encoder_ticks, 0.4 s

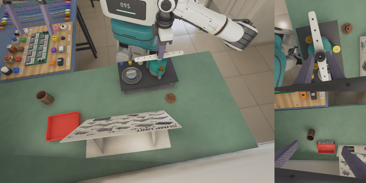R joints 151 75 -111 116 -72 91 -154, 418 -320 1124, 46 14 -88, -30 95 0, 128. L joints 101 58 -63 137 -59 109 -157, 263 216 1017, 0 0 -100, 89 46 0, 35. Torso joints 302. Base. Camera 748 300 1572, -41 -18 -90, -35 94 -3
3765,2901,780,3373,1234,3080,291,128,3193,2708,1327,3606,1381,3287,262,35,302,0,0,2048

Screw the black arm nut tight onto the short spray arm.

3765,2901,780,3373,1234,3080,291,128,3199,2709,1321,3606,1381,3284,319,35,302,0,0,2048
